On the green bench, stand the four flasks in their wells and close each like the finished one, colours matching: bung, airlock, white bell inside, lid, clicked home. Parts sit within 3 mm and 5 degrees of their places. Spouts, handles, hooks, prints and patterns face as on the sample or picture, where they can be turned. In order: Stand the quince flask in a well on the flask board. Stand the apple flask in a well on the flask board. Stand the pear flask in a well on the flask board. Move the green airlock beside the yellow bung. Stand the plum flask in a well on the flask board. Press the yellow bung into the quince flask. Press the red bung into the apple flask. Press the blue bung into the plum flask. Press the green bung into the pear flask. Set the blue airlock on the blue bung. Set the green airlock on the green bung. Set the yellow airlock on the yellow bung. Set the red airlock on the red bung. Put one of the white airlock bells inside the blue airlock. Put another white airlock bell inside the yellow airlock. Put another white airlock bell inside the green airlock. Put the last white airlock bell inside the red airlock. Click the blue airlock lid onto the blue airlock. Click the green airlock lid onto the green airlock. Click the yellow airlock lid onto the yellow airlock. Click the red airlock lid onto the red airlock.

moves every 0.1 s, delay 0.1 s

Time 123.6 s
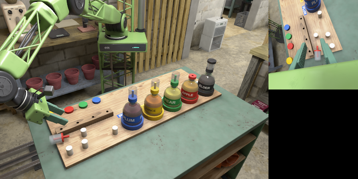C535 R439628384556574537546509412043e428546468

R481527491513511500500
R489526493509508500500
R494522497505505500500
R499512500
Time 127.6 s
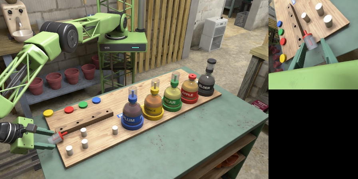C535 R428650378560569541532527409044e419580460

R488509498482500508500
R491512501483499508500
R499509503485499508500
R506505504487499507500
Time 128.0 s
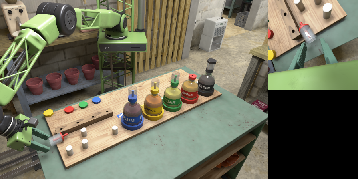C535 R423654377552582524531507405044e419560465

R510502504492500505500
R510500503497500502460
R506502501500500501460
R502501501500500500460
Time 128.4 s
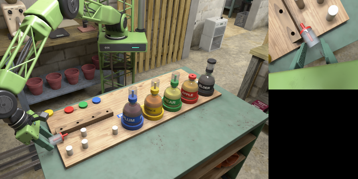C535 R426655378546588513532498405043e423547469

R500501500500500500463
R500501500
hold
hold
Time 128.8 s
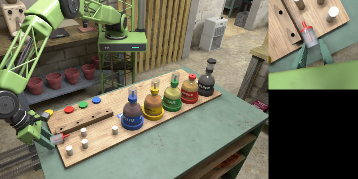C535 R427656379546588514532498405035e423547469

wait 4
R500501500
hold
hold
R500502500500500500510
hold
hold
R500500500
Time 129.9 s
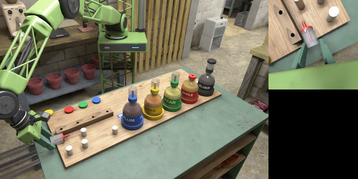C535 R427656379546588513532498405043e423547469

hold
hold
R502498501500495500500
R503495502501489500500
R503494502501487500500
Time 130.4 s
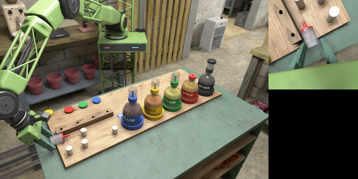C535 R427656379546588515534498406045e424547469

R503495503501488500500
R502496502501493500500
hold
hold
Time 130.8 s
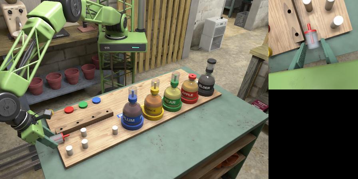C535 R428653380543587523549499413045e426550467

hold
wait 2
R501499499
hold
hold
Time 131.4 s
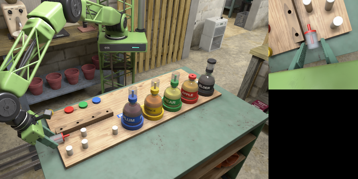C535 R428653380543587523549500413045e426550467

hold
R500501501500500500497
R499501501500499501460
R499501501500499501460
R500501500500500500466
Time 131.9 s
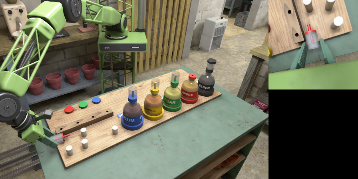C535 R428653380542588524549500413034e426550467

hold
hold
R500500500
hold
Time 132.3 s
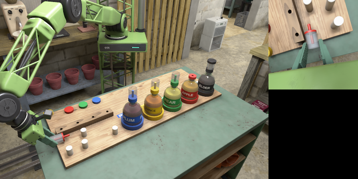C535 R428654380542587524549500413033e426551467

hold
R500493500
R501485500
R503478502499498499500
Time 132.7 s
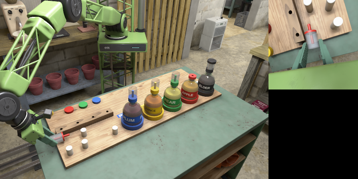C535 R428652380542587524549500413033e426550467

R508478505497496498500
R518481512493493496500
R528485519490490494500
R533487523488488494500
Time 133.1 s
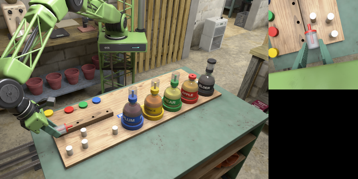C535 R434643383544587521555491417033e428540471

R535489523487488494500
R536488524487487493500
R536489524487487493500
R536489524487487494500
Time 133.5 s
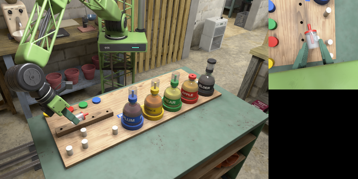C535 R449638394550586513568471433033e435522479

R536487525486488495500
R537487525486488495500
R537487525486487495500
R536488525486487495500
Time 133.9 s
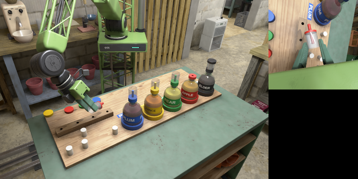C535 R464633405555583505575453454033e442508488

R536487526485488496500
R536486526485488496500
R536486527485488496500
R536487526485488497500
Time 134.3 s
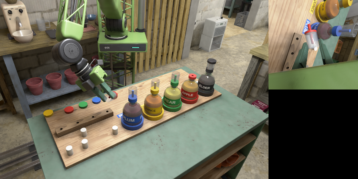C535 R480628416560580497578441480033e449496497

R536487527485488497500
R536487527485489497500
R536487527484489498500
R536486528484489498500
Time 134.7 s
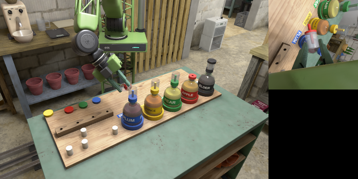C535 R495622427564576489576436507033e457486506

R536486528484489498500
R536487528484489498500
R536486528483489499500
R536487528483490499500
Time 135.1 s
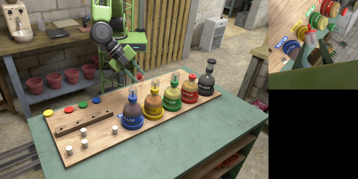C535 R511617440569570482572439535033e465478516

R537487527483490500500
R538488526483490500500
R539487524483490500500
R541488521483491500500
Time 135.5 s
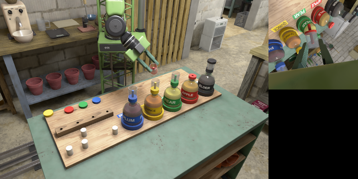C535 R526611451572565475565451559033e473471525

R543489517483491500500
R544490512483491501500
R544491507482491501500
R545493501482492501500
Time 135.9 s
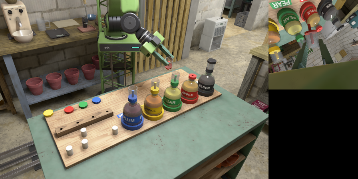C535 R545606458575558469556469577033e483468531

R544495496482492501500
R544496493482493502500
R541496492483494502500
R532501493488496501500
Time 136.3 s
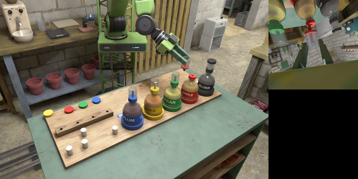C535 R564604456578551463547492588033e495470532

R521506494493498500500
R510505497
hold
R500499501
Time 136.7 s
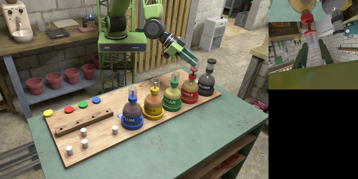C535 R572606454579548461544501590033e502473529

hold
R500501500
R500503499500499501500
R500505498
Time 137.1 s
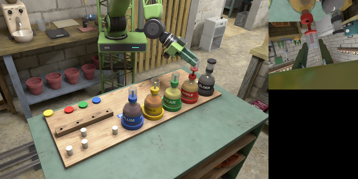C535 R572606454579548461544501590033e502473529

R500506499501500501500
R500505500
R500506500
R500506499
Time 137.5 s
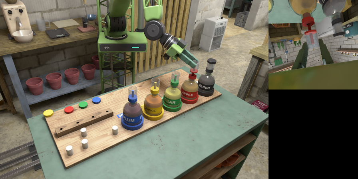C535 R572608454578549461544501590033e502474528

hold
hold
hold
hold
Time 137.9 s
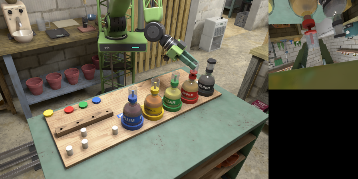C535 R572609454578549461544501590033e503475527

R500504500
R500508501
R500511500
R500509500
R500505500
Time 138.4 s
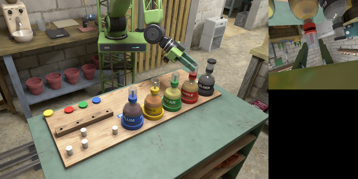C535 R572612454578549461544501590033e504477525

R500502500
R500502500
R500502500500500500500
hold
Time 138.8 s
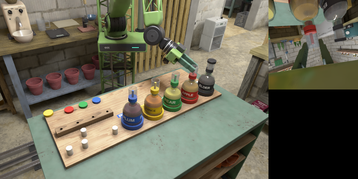C535 R572613454578549461544501590033e504478524

R500503500
R500507500
R500512500
R501516500
R501520500
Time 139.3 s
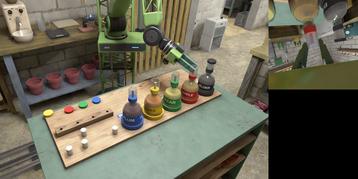C535 R572613454579548461544501590033e504478523

hold
hold
hold
R501511500
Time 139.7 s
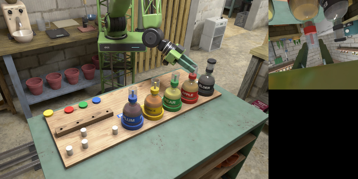C535 R572614454580545460544501590033e504479521

R501504500503500505516
R500502500502500504500
hold
hold
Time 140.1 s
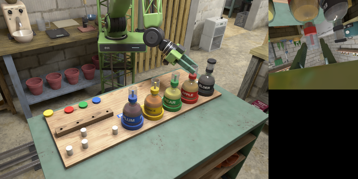C535 R572614454579548461544501590047e504479523

hold
R500500500
hold
hold
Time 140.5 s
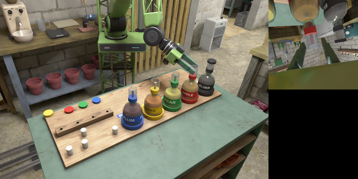C535 R572614454578549461544501590049e504478523

hold
R500489500
R500477500
R496463500503501502500
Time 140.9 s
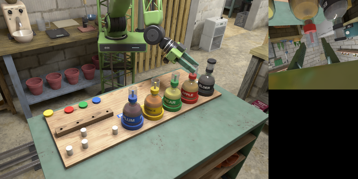C535 R572611454578549461544501590049e504477525

R492459497505502504489
R481467495505502505500
R469484491506502505500
R458499487507502506500
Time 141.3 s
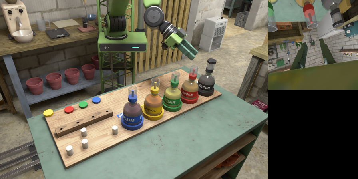C535 R566597453574555463546498589038e497467537

R451505486507503507500
R448508485508503507500
R447509485508503507500
R447509485508503507500
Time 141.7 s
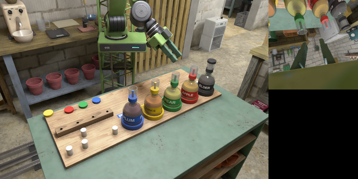C535 R545599446567566467550492586038e487465537

R447509485507504508500
R447509485507504508500
R448508485507504508500
R448510482507504508500
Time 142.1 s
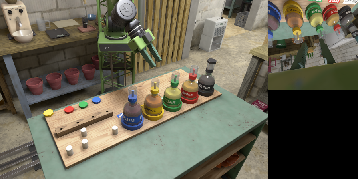C535 R522602440558576471555489582038e477466533

R450512479507504508500
R452513477507504508500
R453514475507504508500
R455516472507504508500
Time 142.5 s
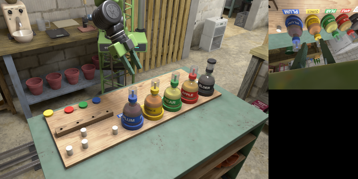C535 R501607430547585477561487578038e469470527

R458518469506505508500
R461519466506505508500
R463519464506505508500
R465521461506504508500
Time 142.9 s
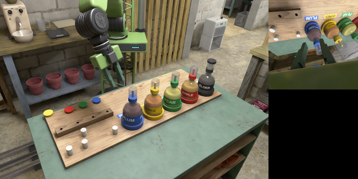C535 R483614416536592482568488572038e463478516

R468522461506504508500
R469522460505505509500
R468522460505505509500
R468522460505505509500
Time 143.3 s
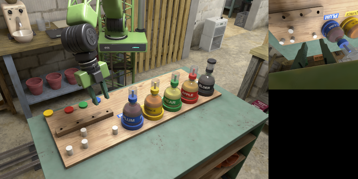C535 R469623400523597489574490567038e459491501

R469523460505505509500
R470522460504505508500
R470521460504505508500
R469522461504505509500
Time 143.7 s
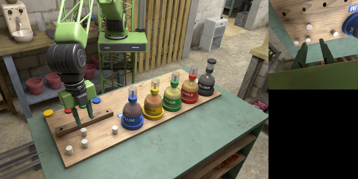C535 R456633382511599495579495560038e456508486

R472522464504504508500
R479520473502503506500
R487517483
R495509492500500501500
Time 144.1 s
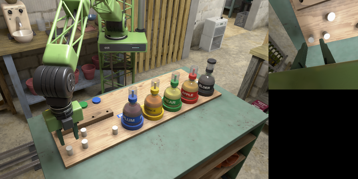C535 R445642369500600500583500556038e453527474

R498504497500500501500
hold
hold
R501508501500500499500
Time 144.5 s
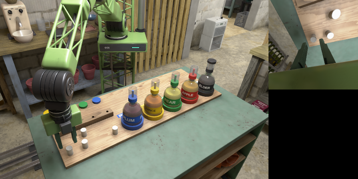C535 R444643368499600499583501556038e453531472

R501515502500501499500
R500516502
R500513501500500500491
R500508501
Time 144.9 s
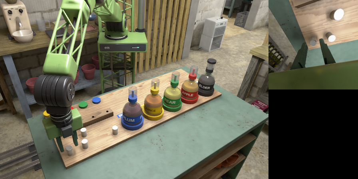C535 R445648368500600500583500555038e452532471

R500505500
R500502500
R500501500500500500470
hold
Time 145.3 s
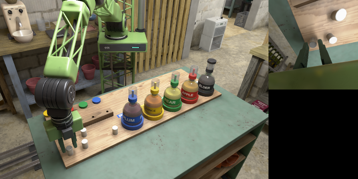C535 R444650368500600500583500555027e452534471

hold
hold
hold
hold
